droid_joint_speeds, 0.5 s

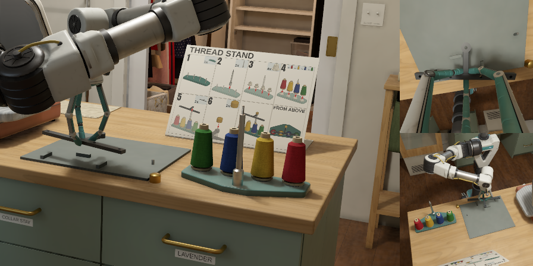R joints 128 46 -118 119 -71 77 17, 412 -132 968, 0 0 -100, -67 -74 0, 18, tips 0 -15 199, 11 5 199, -17 9 200. Torso joints 297. Base. Camera -1027 -906 1414, 92 30 -25, 32 -94 6

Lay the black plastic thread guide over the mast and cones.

[0.17, 0.24, -0.10, -0.04, 0.02, 0.13, 0.46, 0.99, 0.000, 0.000, 0.000, 0.000, 0.000, 0.000, 0.000, 0.000, 0.000, 0.000, 0.000, 0.000, 0.000]
